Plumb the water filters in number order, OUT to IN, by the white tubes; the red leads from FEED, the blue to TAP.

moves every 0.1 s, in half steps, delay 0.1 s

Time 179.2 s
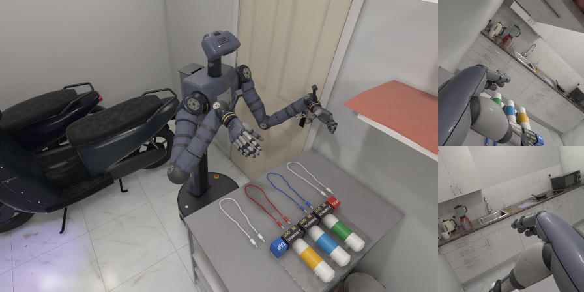C542 R537640417581543460474465410096t515488623i521606624m504606625r487607622l472604602e459683420 L624673487448517416416510554096t515512623i521394624m504394625r487393622l472396602e576725563

hold
R500494500 L500494500
R500482500e500482500 L500482500e500482500
R500468500e497468500 L500468500e499468501
R499464501e496464501 L499466501e499464501
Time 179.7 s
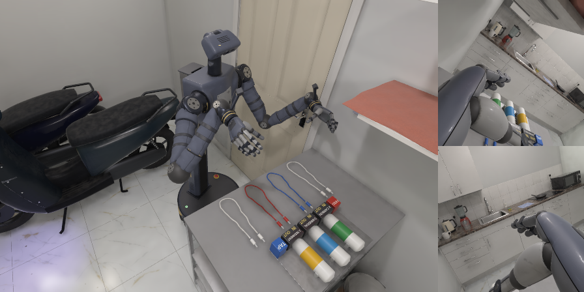C542 R537636416581544460474465410096t515488623i521606624m504606625r487607622l472604602e459679420 L624669487448517416416510554096t515512623i521394624m504394625r487393622l472396602e576722563

R497476503e499476501 L499476501e499476501
hold
hold
hold
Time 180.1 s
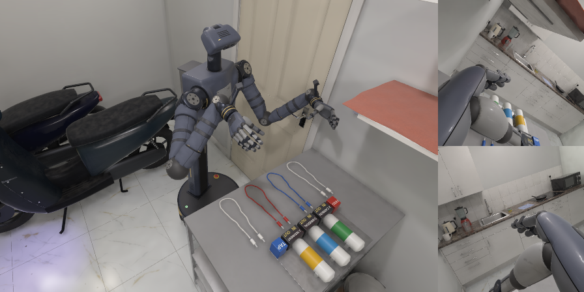C542 R536634417581543460474465410096t515488623i521606624m504606625r487607622l472604602e459676420 L624666487448517416416510554096t515512623i521394624m504394625r487393622l472396602e576719563

hold
hold
B500500499
B500500494
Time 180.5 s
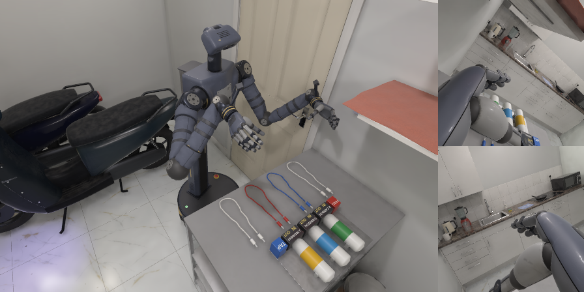C542 R536634417581543460474465410096t515488623i521606624m504606625r487607622l472604602e459677420 L624666487448517416416510554096t515512623i521394624m504394625r487393622l472396602e576719563

B500500485
B500500475
R497500497 L497500497 B500500467
B500500459
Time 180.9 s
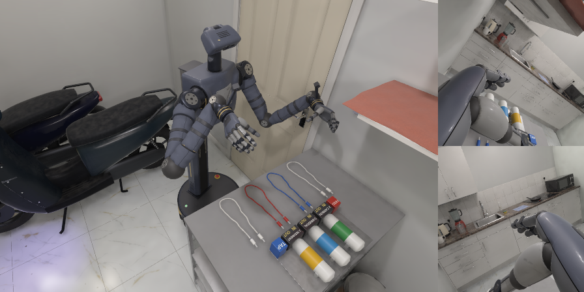C542 R530634414578544456470465412096t515488623i521606624m504606625r487607622l472604602e454677421 L620667480444517419419510558096t515512623i521394624m504394625r487393622l472396602e576719559

B500500451
R497500500 B500500444
L498500499 B500500438
B500500432
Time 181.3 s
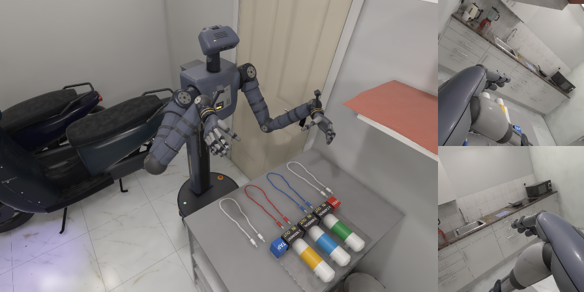C542 R504634409569544443455465418096t515488623i521606624m504606625r487607622l472604602e429677430 L605667457430517430431510571096t515512623i521394624m504394625r487393622l472396602e576719542

B500500427
B500500423
B500500420
R497498501 B500500418
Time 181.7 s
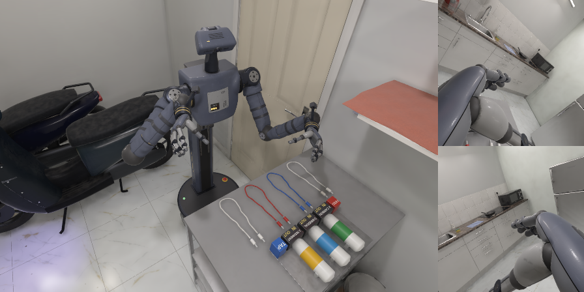C542 R471634408555543429437465430096t515488623i521606624m504606625r487607622l472604602e403677446 L580667433416517448449510585096t515512623i521394624m504394625r487393622l472396602e571719522

L497498501 B500500416
B500500416
B500500417
B500500419
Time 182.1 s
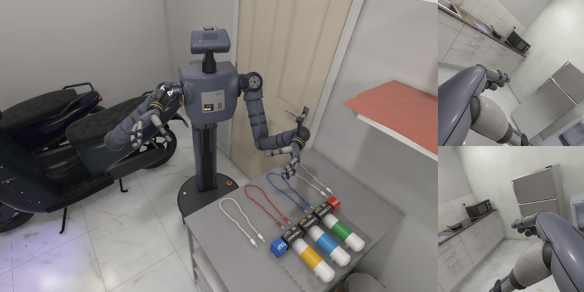C542 R435633417536543417422465448096t515488623i521606624m504606625r487607622l472604602e378676470 L547666414406517470471510595096t515512623i521394624m504394625r487393622l472396602e560719502

L502500500 B500500421
B500500425
R502500500 B500500430
B500500435
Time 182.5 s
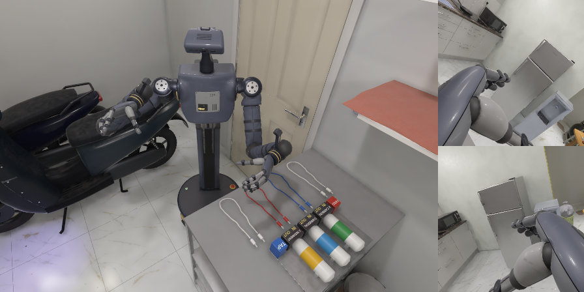C542 R409633430518543412413465464096t515488623i521606624m504606625r487607622l472604602e365677490 L518667404402517489491510599096t515512623i521394624m504394625r487393622l472396602e550719490

L502500502 B500500441
B500500448
L504500501 B500500456
B500500464
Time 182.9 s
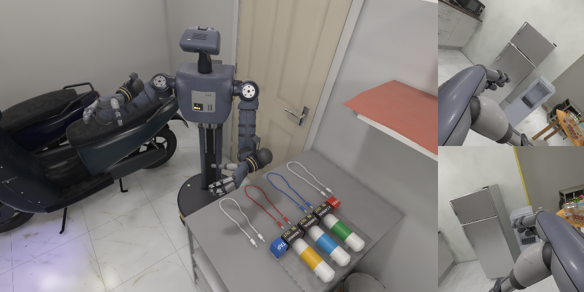C542 R387634446502543410408465481096t515488623i521606624m504606625r487607622l472604602e355677516 L490667401402517507509510599096t515512623i521394624m504394625r487393622l472396602e535719479

R504500499 B500500472
B500500481
B500500490
R504498499 L504500500 B502500492
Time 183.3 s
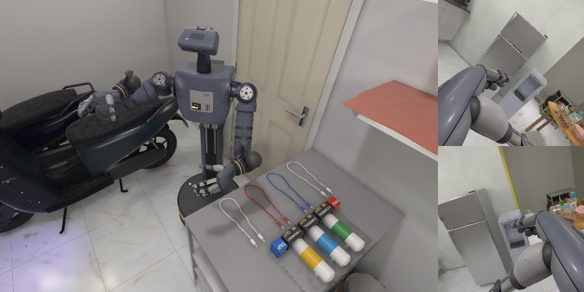C542 R381634452496543410407465487096t515488623i521606624m504606625r487607622l472604602e353677524 L480667401402517513515510598096t515512623i521394624m504394625r487393622l472396602e531719476

B508500481
R499500498 L499500498 B515499463
B519499452
R490504498 B518499455
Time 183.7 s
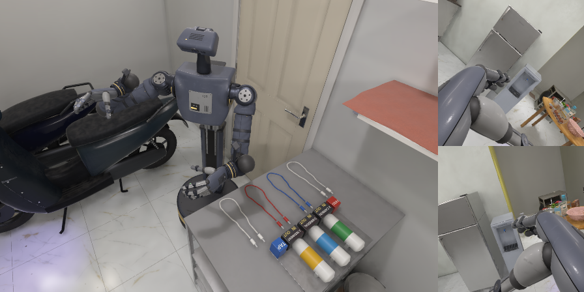C542 R371633457488543411407464496096t515488623i521606624m504606625r487607622l472604602e349677532 L465666397404516522524510596096t515512623i521394624m504394625r487393622l472396602e522719467

L496500500 B513500469
hold
R512494505 L512496505
hold
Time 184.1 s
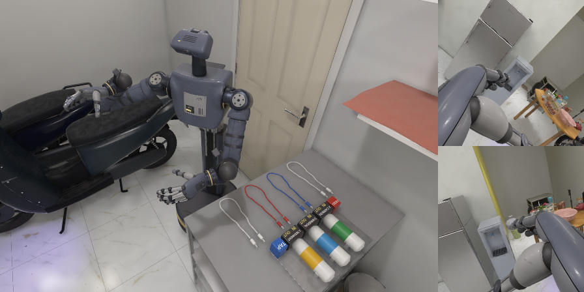C542 R364634461483544412406465501096t515488623i521606624m504606625r487607622l472604602e347677536 L454667395405517528530510595096t515512623i521394624m504394625r487393622l472396602e516719461

R502500499
L496502498
hold
hold
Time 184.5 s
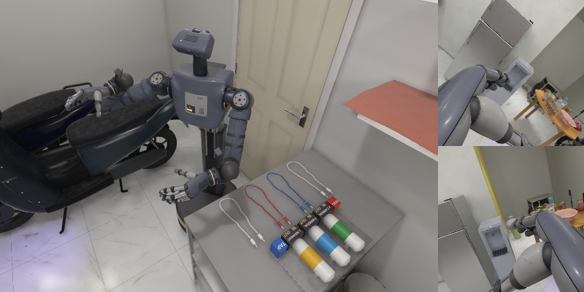C542 R364634460483544412406465501096t515488623i521606624m504606625r487607622l472604602e347677536 L455667395405517528529510595096t515512623i521394624m504394625r487393622l472396602e516719462

hold
E503500
E520501
E548502
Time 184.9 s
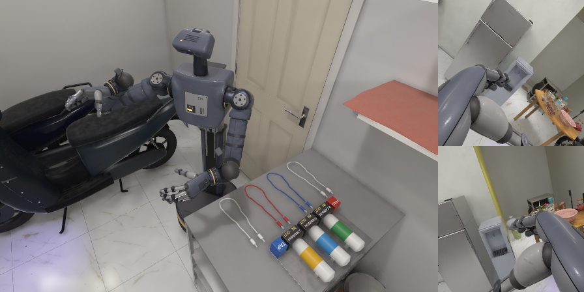C542 R365633460483543412406465501096t515488623i521606624m504606625r487607622l472604602e347677536 L456666395405517528529510595096t515512623i521394624m504394625r487393622l472396602e516719462

E582504
E613506
E635507
E647507
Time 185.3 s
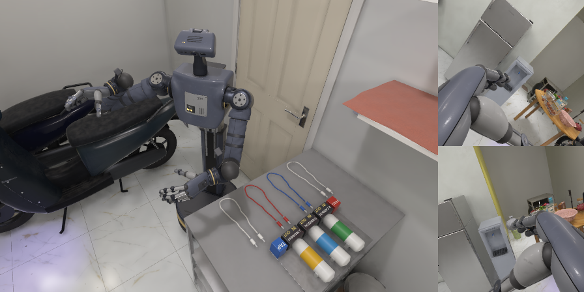C542 R365633460483543412406465501096t515488623i521606624m504606625r487607622l472604602e347677536 L456666395405517528529510595096t515512623i521394624m504394625r487393622l472396602e516719462

E647507
E635506
E611505
E579504
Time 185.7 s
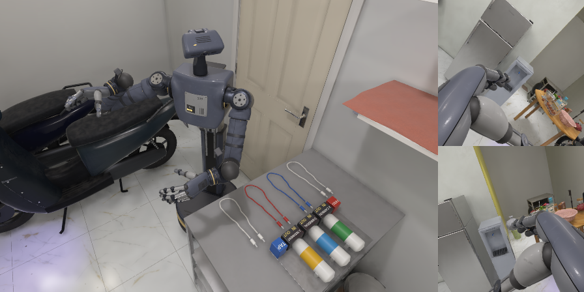C542 R365634460483543412406465501096t515488623i521606624m504606625r487607622l472604602e347677536 L456667395405517528529510595096t515512623i521394624m504394625r487393622l472396602e516719462

hold
hold
hold
hold
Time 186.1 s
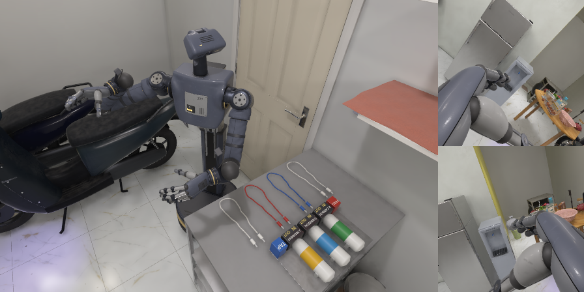C542 R365634460483543412406465501096t515488623i521606624m504606625r487607622l472604602e347677536 L456667395405517528529510595096t515512623i521394624m504394625r487393622l472396602e516719462

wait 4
Li498500500m500513500r500505501
Li496500500m500539491r500528499l501515506
Li495500500m501556468r501560478l505546502
Lm502546454r502558452l507563477
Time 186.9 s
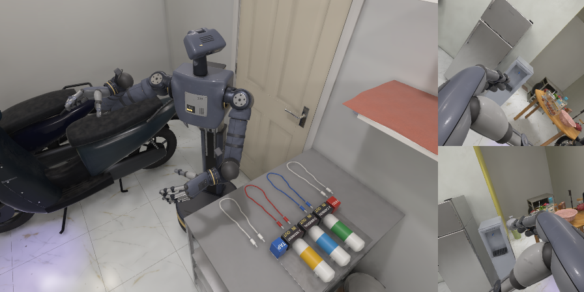C542 R365634460483543412406465501096t515488623i521606624m504606625r487607622l472604602e347677536 L456667395405517528529510595089t515512623i518395624m504422621r487412622l473405607e516719462

Li498500500m502522460r504533448l506547454
Lr502508467l504518458
Ll500500480
Lr500500498l501500496
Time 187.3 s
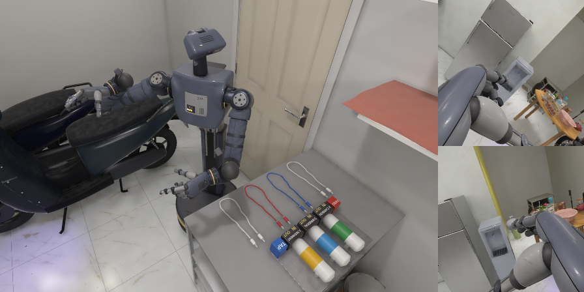C542 R365634460483543412406465501096t515488623i521606624m504606625r487607622l472604602e347677536 L456667395405517528529510595072t515512623i516395624m506456575r490460568l479462564e516719462

Lr500500499l501500498
L502506497501498498500
L507516490506494495500l500499498
L513530483512488491500e501504506
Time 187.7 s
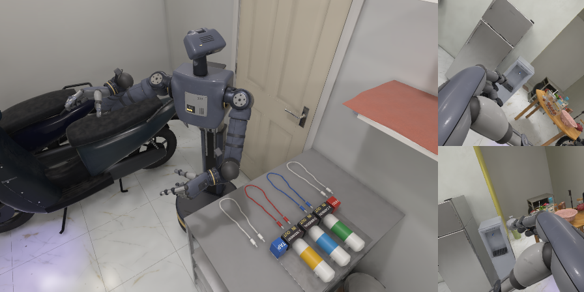C542 R365634460483543412406465501096t515488623i521606624m504606625r487607622l472604602e347677536 L456668394405518526528508596072t515512623i515395624m506456575r490460566l479461561e517719462

L522542474514482488500e499508512
L530556468519476485500e500510513
L541568463525470481500e503510515
L553580460529466479500e505512519
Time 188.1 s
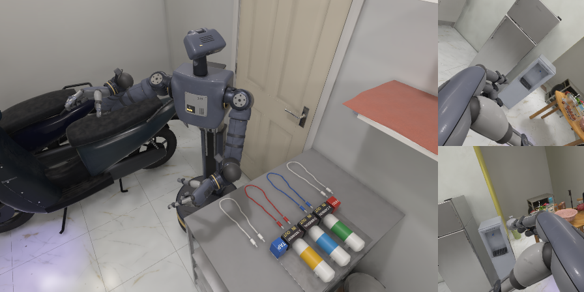C542 R365634460483544412406465501096t515488623i521606624m504606625r487607622l472604602e347677536 L463680387404525513511492599072t515512623i515394624m506456575r490460566l479461560e517721465

L568590461531460476500e507514520
L582598462535452474500e506516522
L596602468538446474500e506516525
L612604476538440474500e506516528
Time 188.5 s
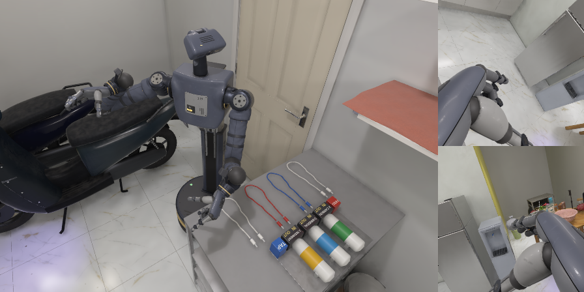C542 R365634460483544412406465501096t515488623i521606624m504606625r487607622l472604602e347677536 L480701378410541489475468591072t515512623i515394624m506456575r490460566l479461560e518724469

L627604487538436474500e507516530
L640602502538432474500e508516532
L648596518536428472500e508514532
L652584532532426472500e508514532
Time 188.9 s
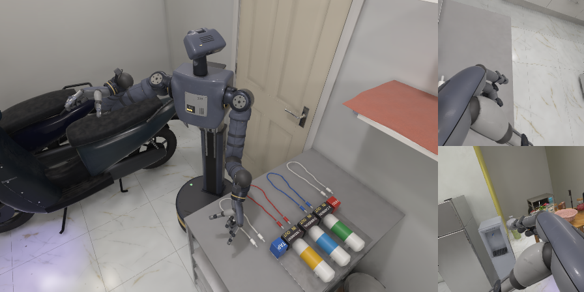C542 R365634460483543412406465501096t515488623i521606624m504606625r487607622l472604602e347677536 L506721377428560467435456562072t515512623i515394624m506456575r490460566l479461560e520727474

L653572544528426471500e507514530
L649558559526426470500
L641544569523428470500
L629530575518432471500
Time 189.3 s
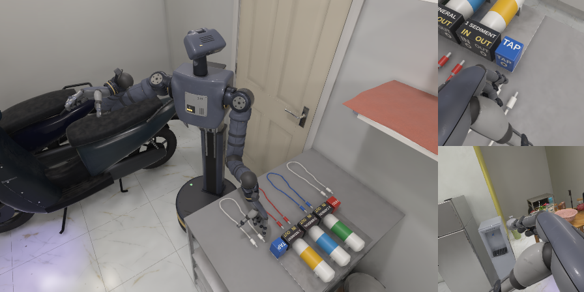C542 R365634460483544412406465501096t515488623i521606624m504606625r487607622l472604602e347677536 L543737389471582451405468503072t515512623i515394624m506456575r490460566l479461560e522730483

L617520578513438470500
L601508575509444472500
L585500570508450473500e500504520
L568496565507458478500e498504516
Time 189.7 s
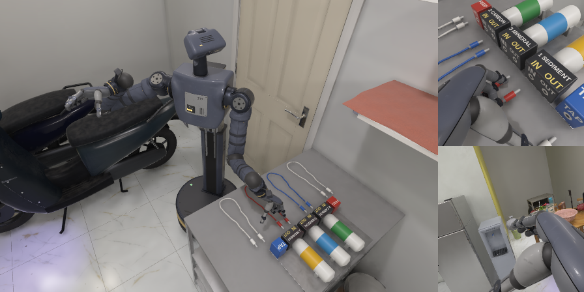C542 R365634460483543412406465501096t515488623i521606624m504606625r487607622l472604602e347677536 L565740403504587452407486466072t515512623i515394624m506456575r490460566l479461560e524732487

L552496553505466481500
L538494539502474484500
L523496526503484490500
L512498514502492494500
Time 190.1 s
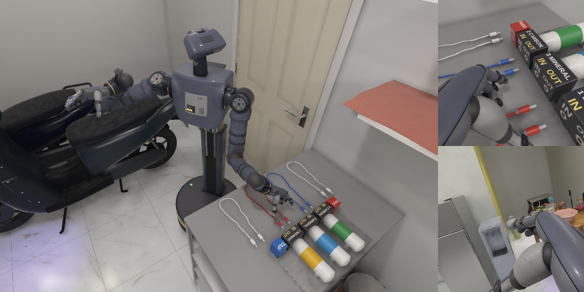C542 R365634460483543412406465501096t515488623i521606624m504606625r487607622l472604602e347677536 L576739414527587458417499444072t515512623i515394624m506456575r490460566l479461560e524733490

hold
hold
hold
L504522501502500501500t500493502i500507502
L512544501505502504500t500488501i500511501
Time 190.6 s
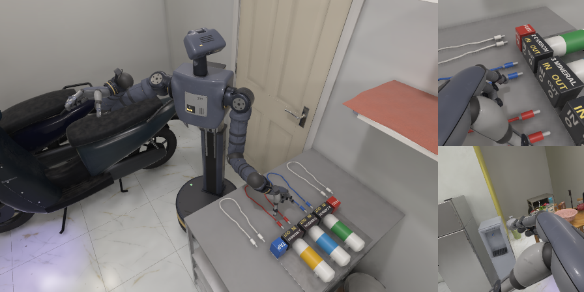C542 R365634460483543412406465501096t515488623i521606624m504606625r487607622l472604602e347677536 L577739415528587459418500443072t515512623i515395624m506456575r490460566l479461560e524733491

L513552503505502504500t500489501i500511501
L513544503505502504500t500490499i500512495
L508526503t500491494i500512488
L502508501t500489488i501513483
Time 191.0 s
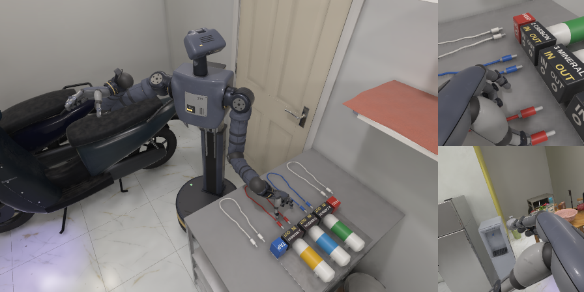C542 R365634460483543412406465501096t515488623i521606624m504606625r487607622l472604602e347677536 L580749415526589462417500444049t515498624i516412623m506456575r490460566l479461560e525733493

Lt501489483i501510487
Lt501490487i501510494
Lt501488493i501510499
Lt501490498
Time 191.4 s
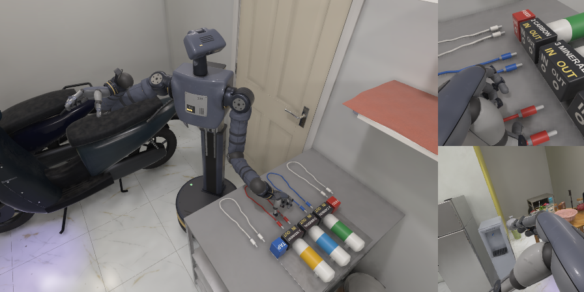C542 R365634460483543412406465501096t515488623i521606624m504606625r487607622l472604602e347677536 L579749415526589462417500444027t517483607i517427608m506456575r490460566l479461560e525733493

Lt501490500i501505500
Lt499499500i500503499l500500499
L502504497t499506500i500501500
L511518486502502501500t500500499i500502500
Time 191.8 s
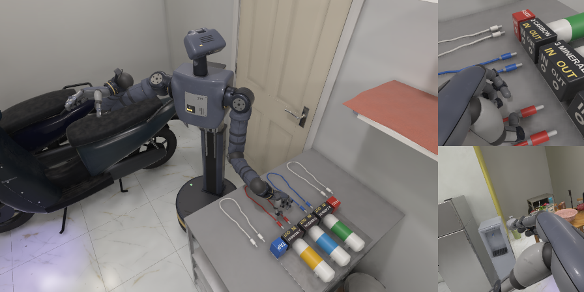C542 R365634460483543412406465501096t515488623i521606624m504606625r487607622l472604602e347677536 L579749415526589462417500444015t517475607i517434607m506456574r490460566l479461560e525733493

L518528476503502502500
L517532478t501496500
L509530485502502501500t501496500
L502522491t500495498i501506497m500500498r500499498l500500499
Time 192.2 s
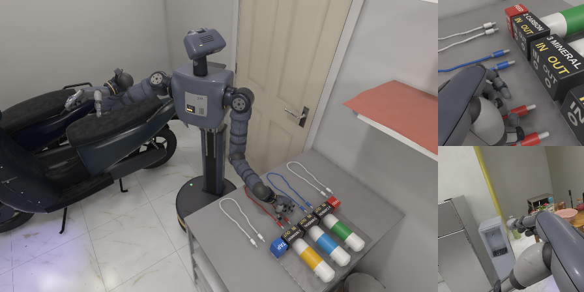C542 R365634460483544412406465501096t515488623i521606624m504606625r487607622l472604602e347677536 L583755411524590463416500445014t517474606i518435608m506456574r490460566l479461559e527733490

L496516495t500501500i499500500m500501500r500500499
L494516495t500501501i500499501r500500501l500500501
L494514495t500501501m500500501r500500501
L495508496
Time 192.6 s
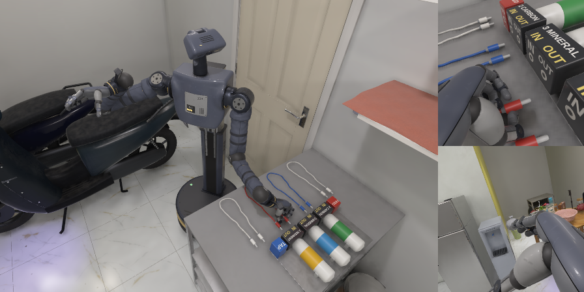C542 R365634461483543412406465501096t515488623i521606624m504606625r487607622l472604602e347677536 L582759410524590463416500446011t518472606i518436608m506457574r490460566l478461559e526733490

hold
hold
Lt500499501i500502500
Lt500495500i500505500
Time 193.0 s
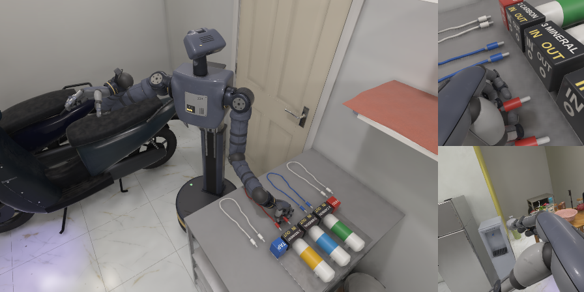C542 R365634461483543412406465501096t515488623i521606624m504606625r487607622l472604602e347677536 L582759410524590463416500446011t518471606i518435608m506457574r490460566l478461560e526733490

hold
Li500505500
Li500505500
Lt500500499i501503499l501500499
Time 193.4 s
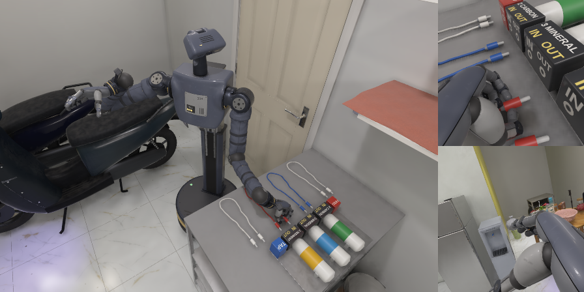C542 R365634461483543412406465501096t515488623i521606624m504606625r487607622l472604602e347677536 L581759410524590463416500446004t518467606i518440608m506457574r490460566l478461560e526733490

Lt500494497i501508496m500500497r500500497l501500497
Lt501488494i502512493
Lt501487494i502512493m500500497r500500497l501500497
L500498500m500500497r500500497l501500497
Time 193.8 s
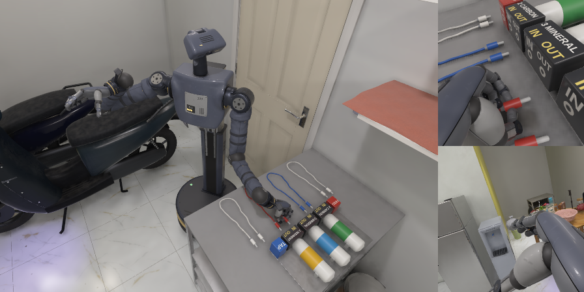C542 R365634460483543412406465501096t515488623i521606624m504606625r487607622l472604602e347677536 L581759410524590463416500446002t518466605i518442607m507456571r490460563l479461557e526733490

L500492500i502512494m500500497r500500497
L500484500t501490496i502510496m500500497r500500497l500500498
L500476503t500495498i501506498m500500497r500500497l500500498
L499474504m500500497l500500498
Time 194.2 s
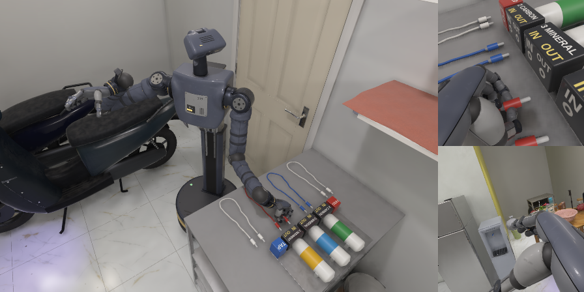C542 R365634460483543412406465501096t515488623i521606624m504606625r487607622l472604602e347677536 L581757410524590463416500446002t518466606i518442608m507456568r491460560l479461554e526733489

L498474503m500500497r500499498l500499498e507500498
L499482502m500500497
Lm500499498r499499498l500499499
hold
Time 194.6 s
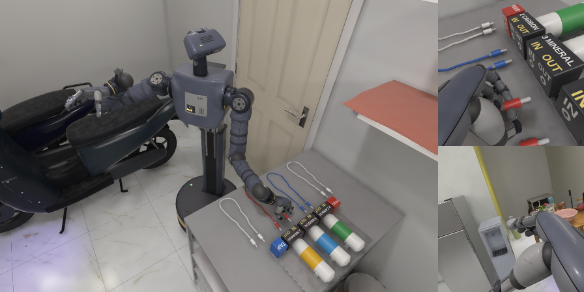C542 R365634460483543412406465501096t515488623i521606624m504606625r487607622l472604602e347677536 L581753410524590463416500446002t518466606i518442608m507456564r491459558l479460552e527733489

hold
Lt500495498m500499499r500498499l500499499
hold
L505490506498500499500
L517472518495498496500t500496498i501506497
